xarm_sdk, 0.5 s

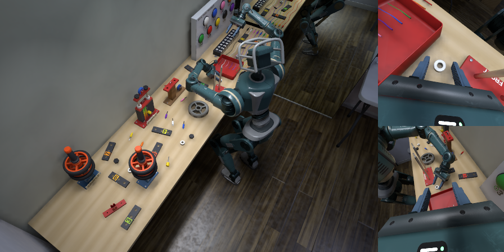R 488 -271 331, -8 80 -59, 99 11 1, 54. L 409 -102 38, -53 -51 -68, -70 71 1, 54. Base. Camera -579 1116 1521, 44 -39 -81, -68 -74 -1
right.set_servo_cartesian([487.8, -271.1, 330.7, 178.6, -53.9, 97.5])
right.set_gripper_position(416)
left.set_servo_cartesian([408.9, -101.7, 38.2, 179.3, -47.2, -135.0])
left.set_gripper_position(418)
base.move(0.0, 0.0, 0.0)

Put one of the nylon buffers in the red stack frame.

right.set_servo_cartesian([487.7, -271.2, 330.8, 178.5, -54.0, 97.5])
left.set_servo_cartesian([409.4, -102.5, 19.2, 179.4, -47.1, -135.0])
base.move(-0.2, 0.0, 0.0)
